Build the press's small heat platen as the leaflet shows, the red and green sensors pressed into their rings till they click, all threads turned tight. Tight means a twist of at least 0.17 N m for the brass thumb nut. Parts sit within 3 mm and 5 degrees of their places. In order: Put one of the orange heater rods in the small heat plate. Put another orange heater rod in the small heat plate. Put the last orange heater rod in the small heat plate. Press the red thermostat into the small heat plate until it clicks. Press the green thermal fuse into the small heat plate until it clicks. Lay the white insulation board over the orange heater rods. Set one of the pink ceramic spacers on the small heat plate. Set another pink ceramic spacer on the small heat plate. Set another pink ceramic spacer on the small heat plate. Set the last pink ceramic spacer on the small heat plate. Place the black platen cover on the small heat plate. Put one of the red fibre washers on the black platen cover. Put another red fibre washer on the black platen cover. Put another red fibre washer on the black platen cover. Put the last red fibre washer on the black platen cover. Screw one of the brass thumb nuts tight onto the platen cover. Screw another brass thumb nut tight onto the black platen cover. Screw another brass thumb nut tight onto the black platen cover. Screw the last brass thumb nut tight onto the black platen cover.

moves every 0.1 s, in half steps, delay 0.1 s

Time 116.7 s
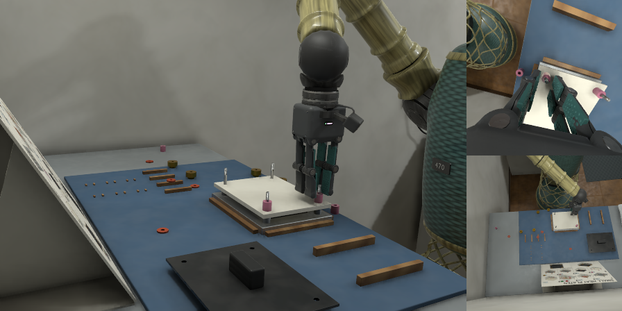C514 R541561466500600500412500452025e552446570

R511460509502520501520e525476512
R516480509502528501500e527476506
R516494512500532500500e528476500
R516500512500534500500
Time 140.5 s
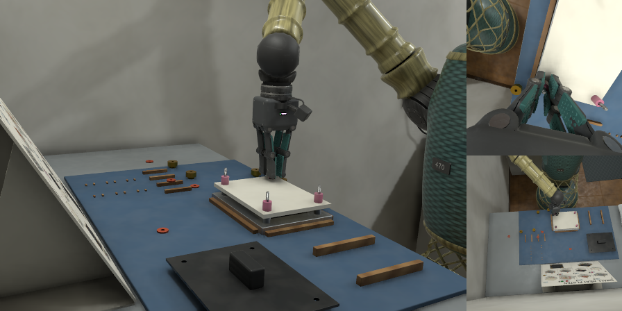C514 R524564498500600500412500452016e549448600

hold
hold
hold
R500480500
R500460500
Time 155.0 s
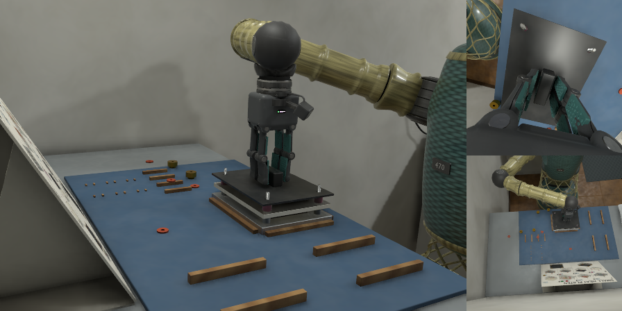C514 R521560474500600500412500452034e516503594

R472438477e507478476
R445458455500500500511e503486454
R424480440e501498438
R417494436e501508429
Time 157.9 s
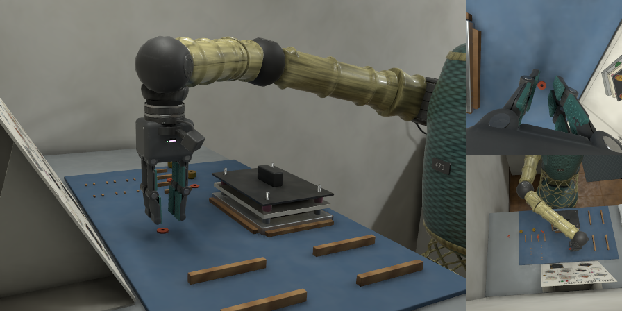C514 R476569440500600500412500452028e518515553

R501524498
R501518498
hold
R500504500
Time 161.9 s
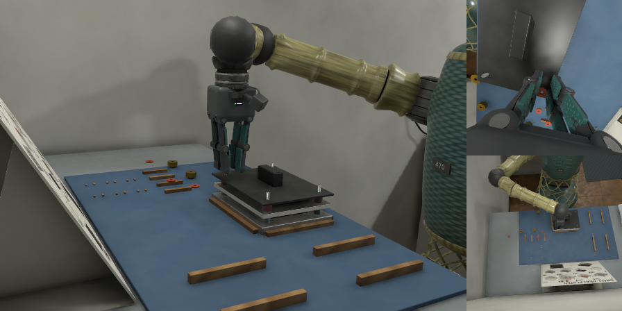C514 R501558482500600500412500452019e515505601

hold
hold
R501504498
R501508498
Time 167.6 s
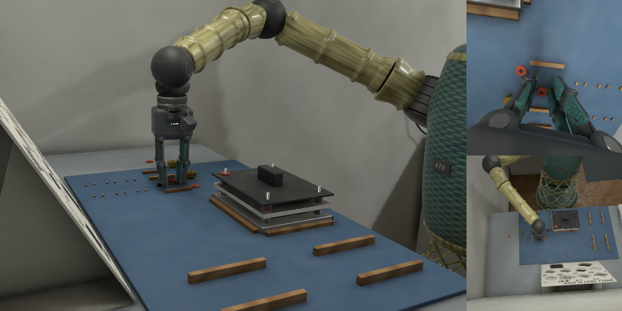C514 R470573506500600500405500468027e523487610

hold
R501504498500500500489
hold
hold
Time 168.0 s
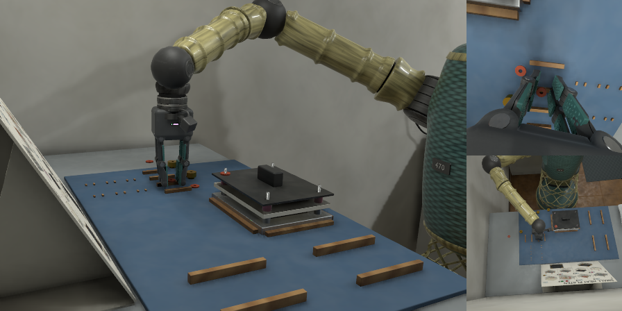C514 R470573506499600500405499468020e523486610

hold
hold
R500504500501500498496
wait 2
R500476500e502496508
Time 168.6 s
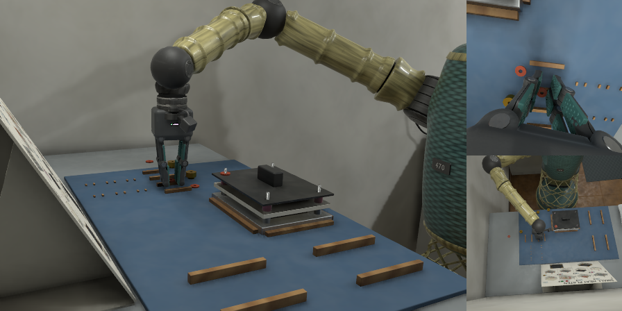C514 R470573506500600501405500468019e523486609

R503444499e508484509
R515418497
R533410491500498500500
R553422484500496500500
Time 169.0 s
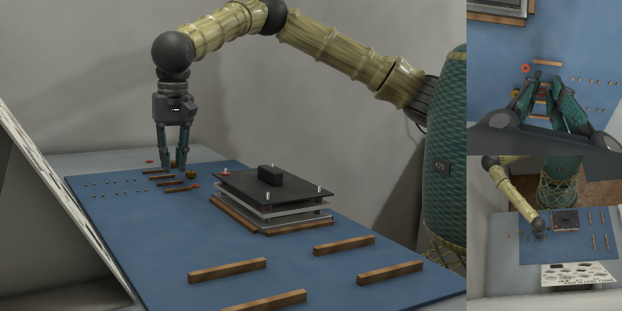C514 R471563506500600500405500468019e525483611

R575442478500494500500e521464507
R590468475500492500500e517474507
R595488476501490498500e514478503
R597498475499490497500e512480500
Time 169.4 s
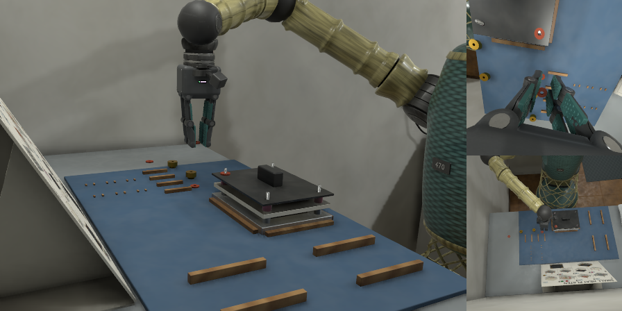C514 R487550501499600500407499464019e530474612

R601500472499490497500e512480495
R600500474500490500500e512480491
R598500473500492500500e511480488
R596500474501492498500e509480484
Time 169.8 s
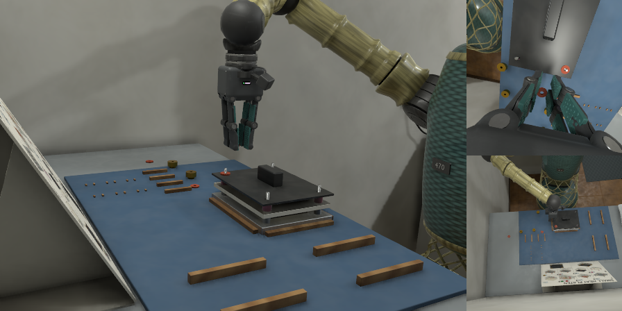C514 R505550497500600500409500458019e533469611

R589502477499490497500e508484482
R560514484e503494486
R531524490e497504489
R511520497e494506494
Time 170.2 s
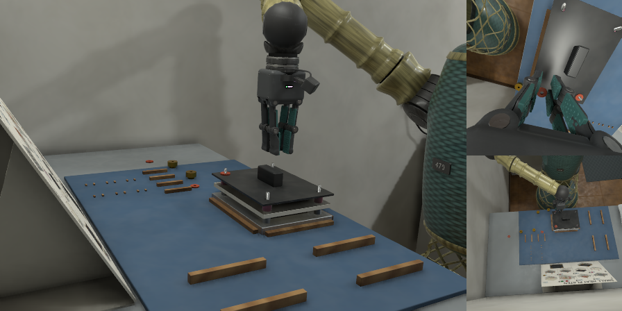C514 R526551491499600500412500452019e535465608

Re497502498
R500498500
hold
hold
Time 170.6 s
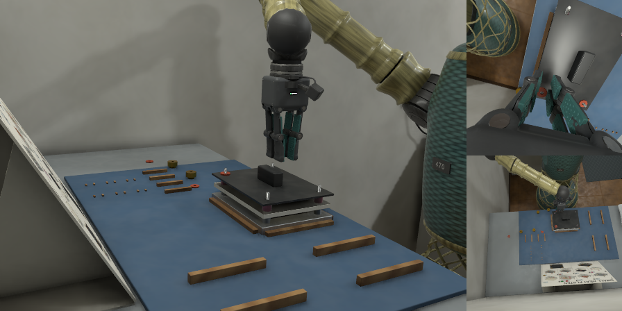C514 R528553491500600500412500452019e534466607

hold
hold
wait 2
R495508509
R489516519
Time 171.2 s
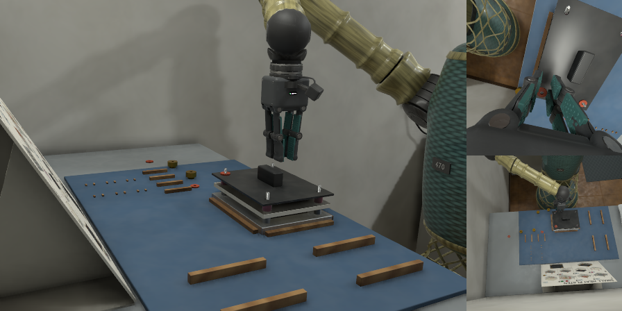C514 R527553491500600500412500452019e534466607

R489516519
R496514511
R500512504502500501500
R499512502
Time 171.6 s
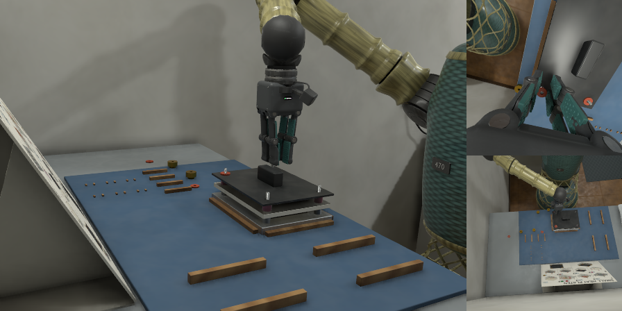C514 R525557494500600500412500452019e534467610

hold
hold
hold
R501504498
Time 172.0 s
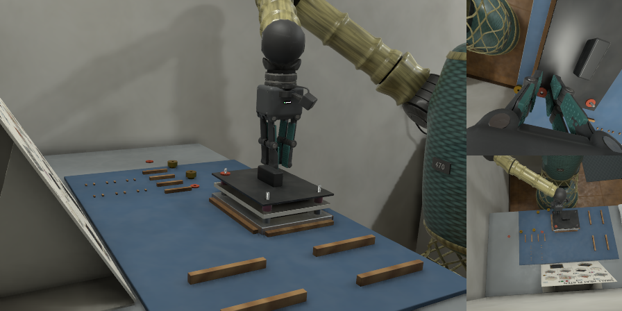C514 R525558495500600500412500452019e533468610

R501508498e496510500
R501510498
R500510500
hold
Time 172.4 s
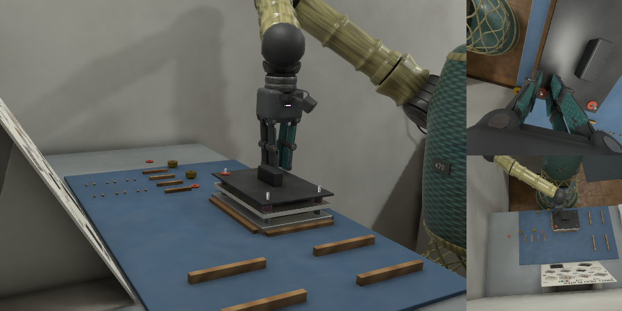C514 R525560495500600500412500452019e533469610

hold
hold
R501500498500500500510
R501500498500500500506
hold
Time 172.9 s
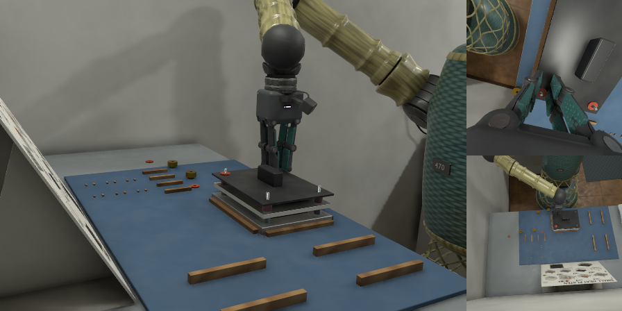C514 R525560495500600500412500452019e533469610

hold
hold
hold
R499470502
R494444503500502500520
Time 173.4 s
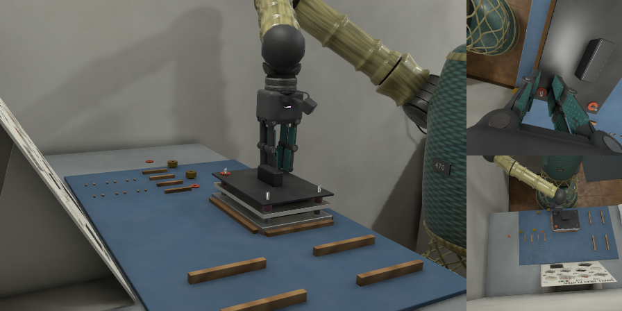C514 R525560495500600500412500452025e533469610

R485450505500512500500
R472474509500522500500e506494510
R460492514500530500500e500500512
R455498518500534500500e503498511
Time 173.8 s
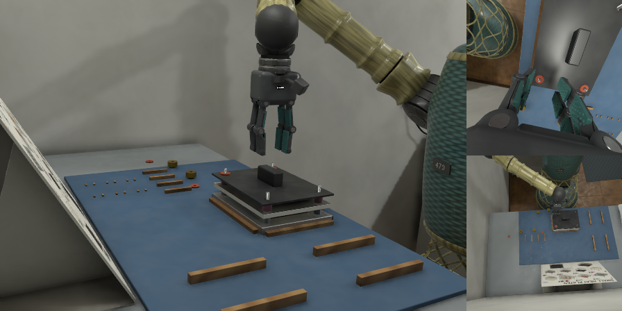C514 R522551496500600500408500460045e535466612

R453500517500536500500e505496507
R454500515500536500500e503498506
R452500516501534503500e501498505
R451500518501534503500
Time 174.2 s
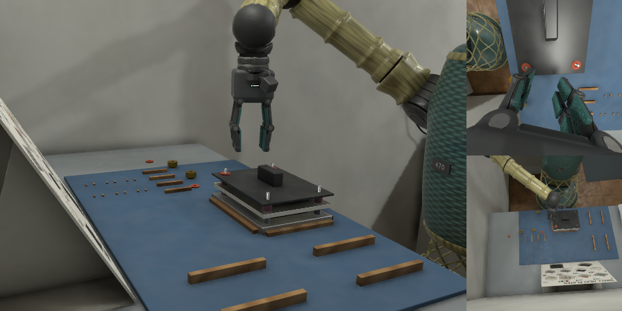C514 R510551500501600500401501489045e536466614

R452498516500536500500
R452500516500536500500
R452500516500536500500
R452500519502536501500e502500501
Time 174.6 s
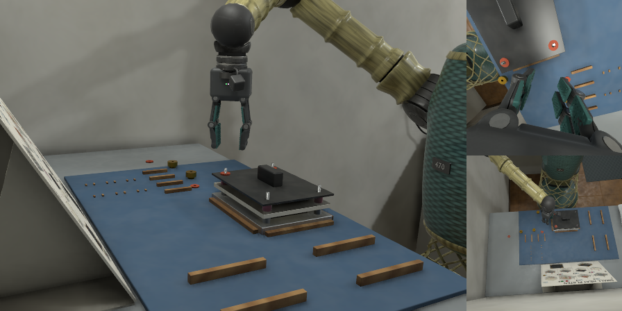C514 R500551504500600500401500516045e536465615

R452498519502534501500e499502502
R453500517499534502500
R461500512499534502500
R469502510502532501500
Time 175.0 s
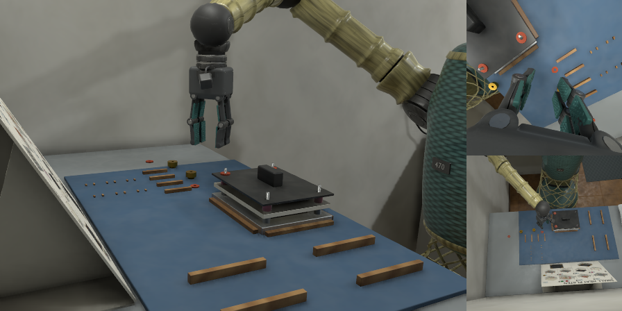C514 R490551507500600500408500538045e536465615

R477514508502520501500
R482526508
R490520506
R497506501500500500500
